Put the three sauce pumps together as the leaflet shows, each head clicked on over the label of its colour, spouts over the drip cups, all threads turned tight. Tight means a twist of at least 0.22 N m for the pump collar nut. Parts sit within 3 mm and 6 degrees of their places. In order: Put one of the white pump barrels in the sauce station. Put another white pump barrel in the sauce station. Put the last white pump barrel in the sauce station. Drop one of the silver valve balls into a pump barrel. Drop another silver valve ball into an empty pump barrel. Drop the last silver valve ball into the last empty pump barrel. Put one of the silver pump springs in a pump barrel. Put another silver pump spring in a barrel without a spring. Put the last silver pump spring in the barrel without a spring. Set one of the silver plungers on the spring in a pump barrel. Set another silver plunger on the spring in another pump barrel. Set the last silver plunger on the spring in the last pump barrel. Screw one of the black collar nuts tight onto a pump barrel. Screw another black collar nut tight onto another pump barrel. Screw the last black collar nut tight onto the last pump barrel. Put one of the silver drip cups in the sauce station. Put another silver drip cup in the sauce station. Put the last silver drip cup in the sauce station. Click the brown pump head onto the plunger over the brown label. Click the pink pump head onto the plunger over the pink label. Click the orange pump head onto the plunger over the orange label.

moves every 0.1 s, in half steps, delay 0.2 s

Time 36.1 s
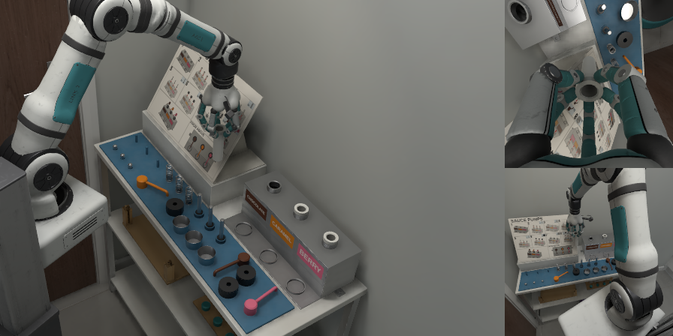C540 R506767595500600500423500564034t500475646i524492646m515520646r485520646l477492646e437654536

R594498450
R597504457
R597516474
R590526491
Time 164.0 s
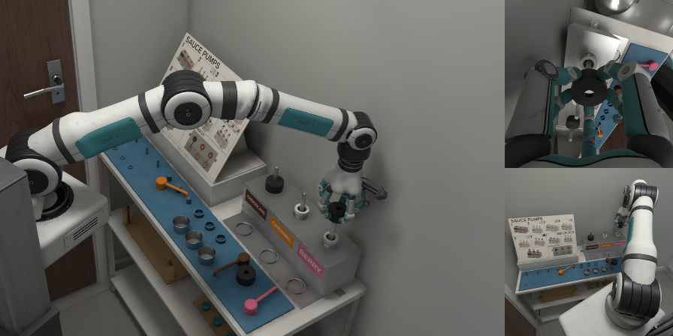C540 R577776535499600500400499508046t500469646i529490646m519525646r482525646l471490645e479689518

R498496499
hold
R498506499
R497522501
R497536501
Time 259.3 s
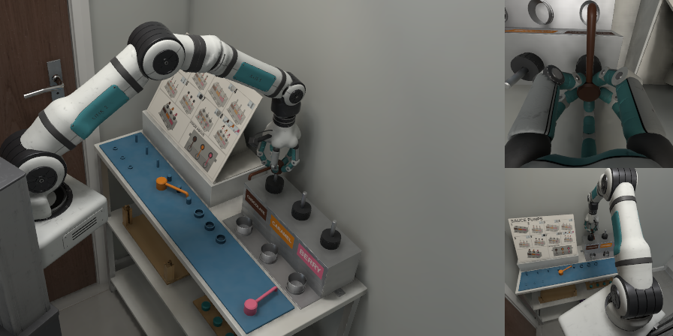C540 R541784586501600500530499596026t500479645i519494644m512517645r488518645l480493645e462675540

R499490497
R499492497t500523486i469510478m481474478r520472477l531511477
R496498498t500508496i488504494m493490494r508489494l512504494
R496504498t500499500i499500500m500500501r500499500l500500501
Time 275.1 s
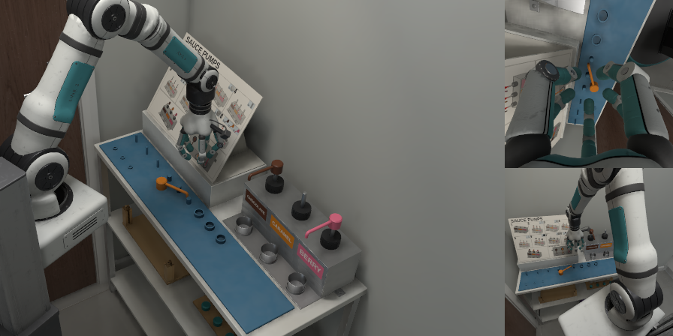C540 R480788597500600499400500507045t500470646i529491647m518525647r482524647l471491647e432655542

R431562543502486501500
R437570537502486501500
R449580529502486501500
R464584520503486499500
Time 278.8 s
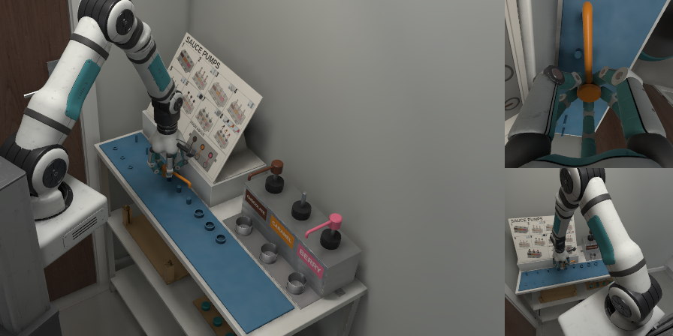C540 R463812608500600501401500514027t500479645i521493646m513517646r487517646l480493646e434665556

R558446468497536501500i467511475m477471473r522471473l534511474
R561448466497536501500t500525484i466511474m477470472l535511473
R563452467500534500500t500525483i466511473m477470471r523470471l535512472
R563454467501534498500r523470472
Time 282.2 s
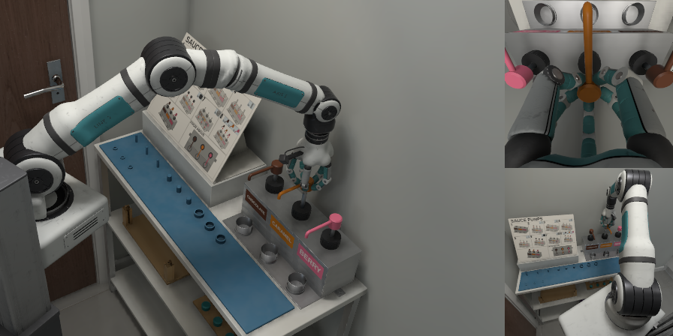C540 R559776560500600500532500595027t500479645i520494645m513517646r487517646l480494646e469677528

hold
Rt500525483i466511473r524470471
R498504499
R498514499500502500500
R498520499
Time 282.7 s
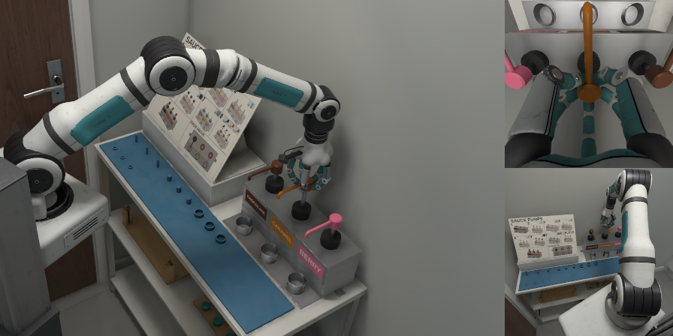C540 R559777561500600500532500595027t500479645i520494645m513517646r487517646l480494646e469677528

R496520498500502500500
R497518497
R499516497
R498514499
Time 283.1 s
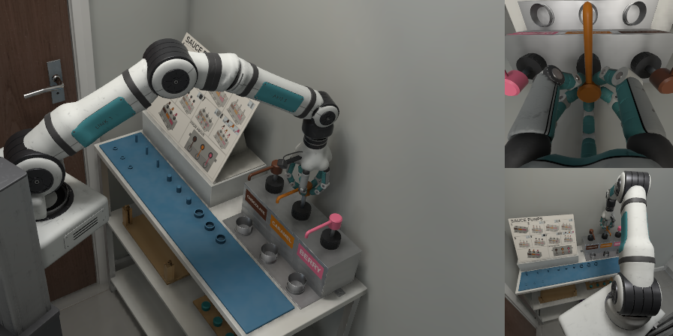C540 R559782560500600500533500594027t500479645i520494645m513517646r487517646l480494646e470679529

R496518498
R496520498i465512473m474469468r525470470l536512470
R496522498
R496524498t500526483i465512472m474469467r525469469l537512469
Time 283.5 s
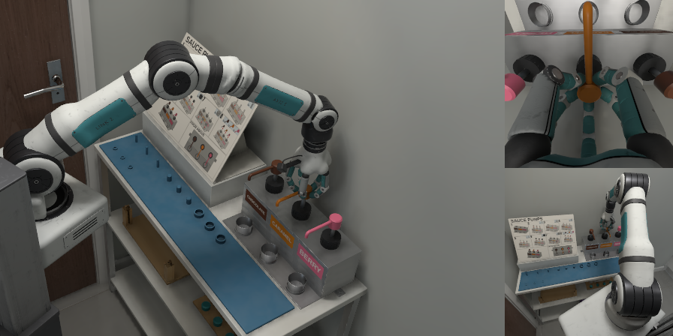C540 R559784560500600501533499594027t500479645i520494645m513517646r487517646l480494645e471680529

hold
Rt500527482i463511470m476467468r524467468
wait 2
R496502498497500503500r524468468
R496492498496500505500
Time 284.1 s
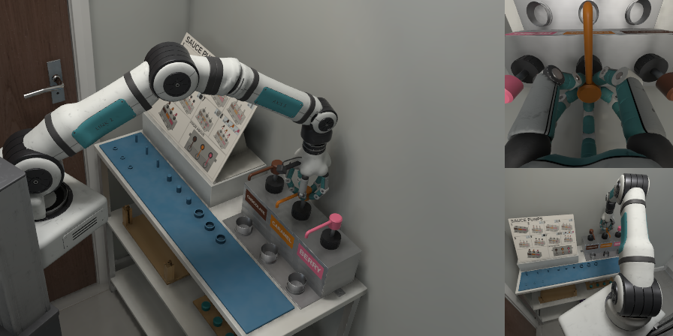C540 R559785560501600501533499594027t500479645i520494645m513517646r487517646l480494645e471680529

R496490498
R497492497t500521487i470510479m480474478r519474478l530510478
R497498497t500508496i489504494m492490494r507490494l511504494
R496504498t500499500i500500501m500500501r500500501l500500501
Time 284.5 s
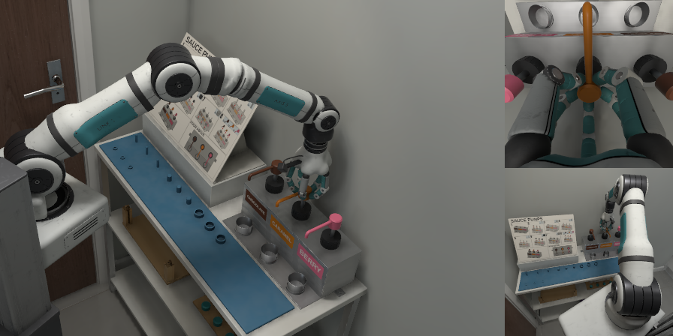C540 R559784560498600499533502594027t500479645i520494645m513517646r487517646l480494645e471681529

Ri501500500m501500500r500501500l499500500
hold
R498502499t500500499i500500499m500500499r500500499l500500499
Rt500498499i502499499m501502499r499501499l498499499
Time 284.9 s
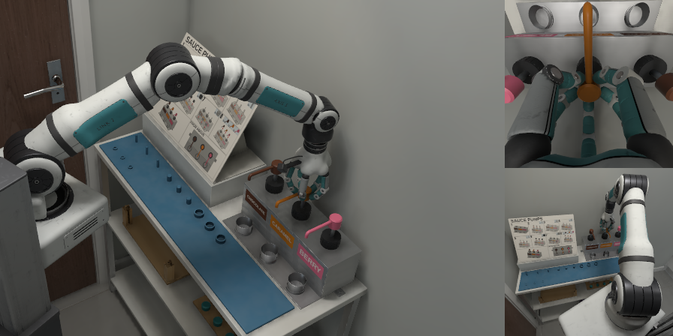C540 R559785560499600499533502594031t500477646i523493646m515519647r486519647l478493646e472681529

Rt500492500i507498499m504507499r495506499l493497499
Rt500489501i510496500m506509500r494509500l490496500
Rt500492501i508497501m504507500r495507500l492497501
R498494499t500497501i504498501m502503501r498504501l496499501
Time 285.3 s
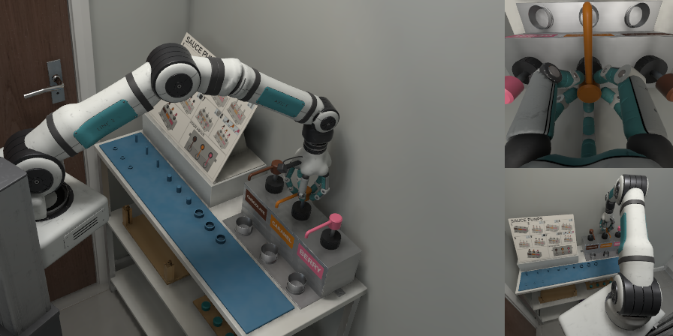C540 R559785560498600499533502594043t500470645i528491645m518524646r483523646l473491645e472681529

R496474498r500501501l499500501
R496456498t500497501i503499501m502502501r498503501l496499501
R488448493t500493500i506498500m504505500r496505500l493498500
R478450485t500490500i509497500m506508500r494508500l490497500
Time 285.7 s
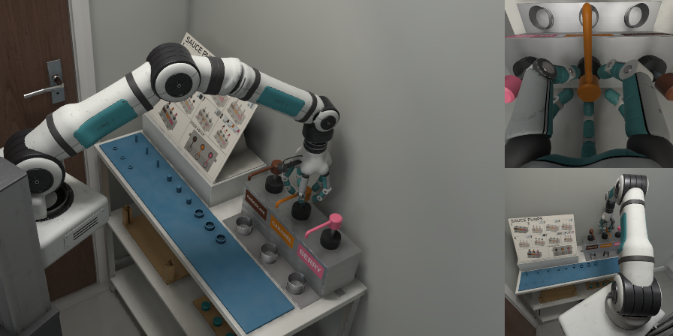C540 R559782560498600499533502594051t500467646i532490646m520527647r480527647l469490646e470679529

R460460471t500489500i511497500m507510500r493509500l489497500
R443470460t500491500i510497500r495508500l491497500
R427478451
R419486444501500498500i503499500
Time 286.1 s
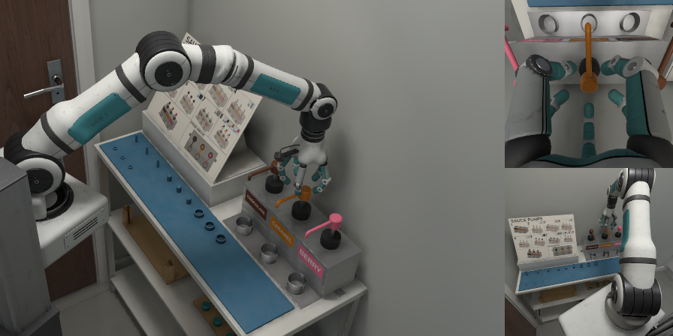C540 R552773556499600499533501594072t500456646i541487646m526535647r474535647l459487647e463668525

R416492440r499501500
R416496442
R416500442
R416502440
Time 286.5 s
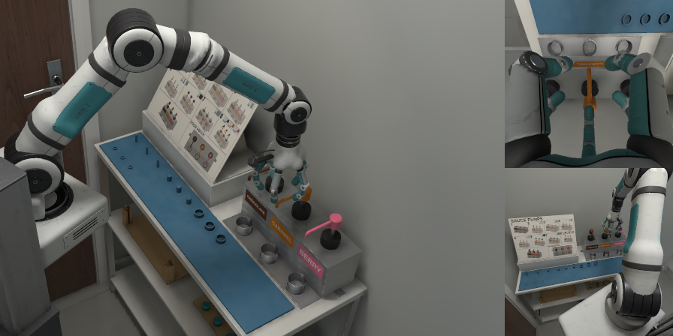C540 R533770542500600500533500594079t500452646i545485646m528538647r472539647l455485647e449655518

R420504442500500500500
R425504446
R439504458
R458504470
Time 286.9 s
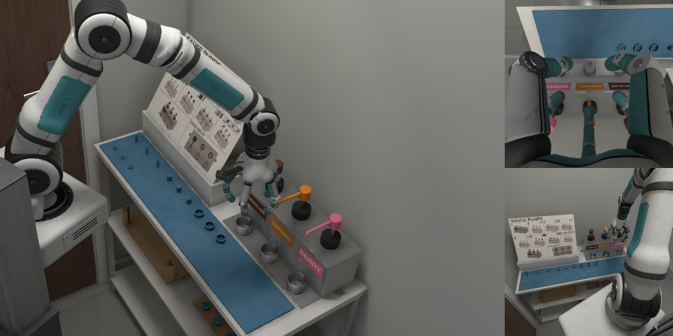C540 R517771531501600500533500594080t500452646i545485646m528538647r472539647l454485647e436647512

R478502485
hold
hold
hold
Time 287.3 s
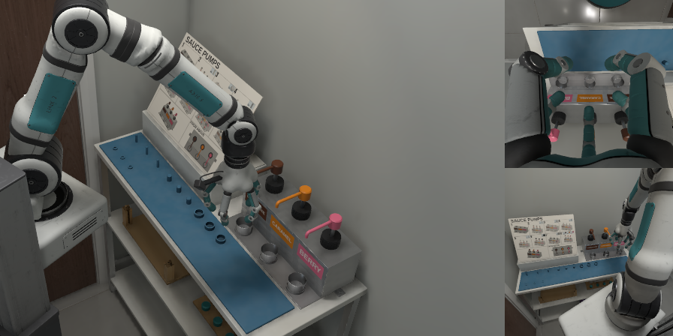C540 R509772525500600500533500594080t500452646i545485646m528538647r472539647l454485647e432645510

hold
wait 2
R501500498
hold
hold
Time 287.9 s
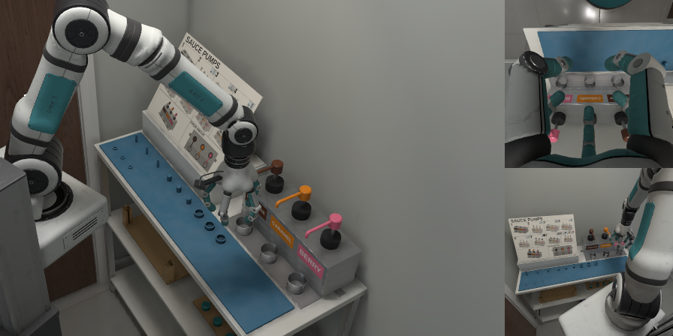C540 R510772526500600500533500594080t500452646i545485646m528538647r472539647l454485647e432645510

R498498499
hold
hold
hold
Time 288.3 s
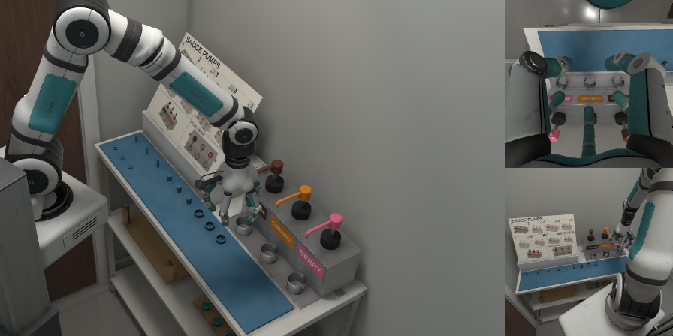C540 R510772525500600500533500594080t500452646i545485646m528538647r472539647l454485647e432645510

hold
hold
hold
hold
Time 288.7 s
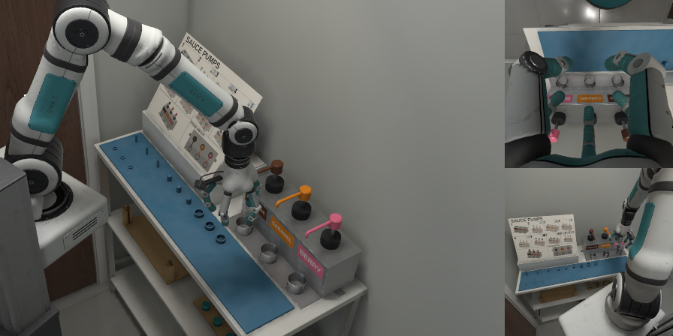C540 R510772525500600500533500594080t500452646i545485646m528538647r472539647l454485647e432645510

done
